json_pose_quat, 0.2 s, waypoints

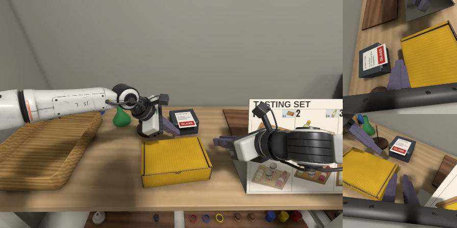R 552 -156 127, 71 35 -62, 44 -90 -1, 16. L 627 -9 99, 34 -54 -77, -93 -10 -34, 0. Base. Camera 158 2 499, 83 1 -56, 1 -100 0
{"right": {"position": [0.552, -0.156, 0.127], "rotation": [0.102, -0.876, -0.203, -0.426], "gripper": 0.016}, "left": {"position": [0.627, -0.009, 0.099], "rotation": [0.076, 0.663, -0.667, 0.331], "gripper": 0.000}, "base": [0.000, 0.000, 0.000]}

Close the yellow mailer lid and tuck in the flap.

{"right": {"position": [0.552, -0.157, 0.127], "rotation": [0.102, -0.876, -0.203, -0.425]}, "left": {"position": [0.641, -0.011, 0.101], "rotation": [0.076, 0.663, -0.667, 0.330], "gripper": 0.004}}
